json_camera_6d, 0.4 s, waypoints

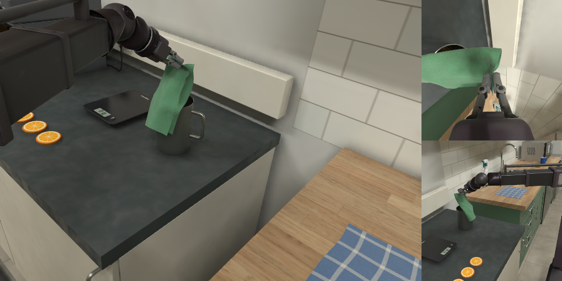R -84 -197 837, 55 23 80, 49 -87 -8, 3. Camera 1398, 9 -84 -53
{"arm": {"position": [-0.084, -0.197, 0.837], "rotation": [-0.675, -0.436, 0.595, 0.488, -0.869, -0.082], "gripper": 0.003}}

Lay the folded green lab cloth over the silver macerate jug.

{"arm": {"position": [-0.058, -0.177, 0.882], "rotation": [-0.677, -0.435, 0.593, 0.610, -0.783, 0.121], "gripper": 0.006}}
